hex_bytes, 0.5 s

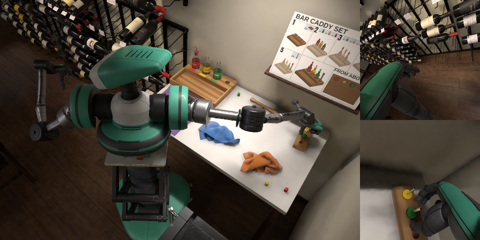R 672 1096 829, -1 100 2, 97 1 26, 44, tips 15 17 124, 24 76 125, 6 76 125, -10 40 66, -22 39 60. L -659 966 1109, 0 100 0, -3 0 -100, 96, tips 15 12 123, 21 -106 124, 4 -106 125, -13 -107 122, -28 -104 102. Base. Camera 1169, -1 77 64, 100 1 0

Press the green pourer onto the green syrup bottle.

7FC8038BC8008008008AF800800800800800800800800800800800800800800800800800800800800800000800800800800800800800800800800800800800800800800800800
